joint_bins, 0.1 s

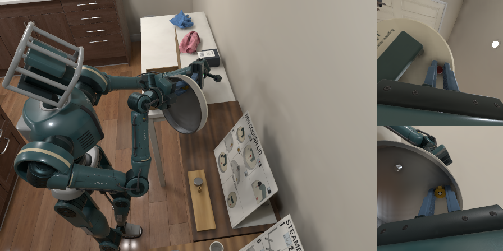R joints 61 -8 -32 110 30 -84 113, 484 119 493, 62 74 -27, 28 11 95, 23. L joints 56 35 -26 77 -29 75 24, 515 150 482, -12 -95 30, 0 30 95, 14. Torso joints 502. Base. Camera 610 -749 1196, -9 69 -72, 100 8 -5

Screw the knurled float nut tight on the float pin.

126 125 130 128 125 126 136 0 128 128 128 128 128 128 128 0 128 128 128 128
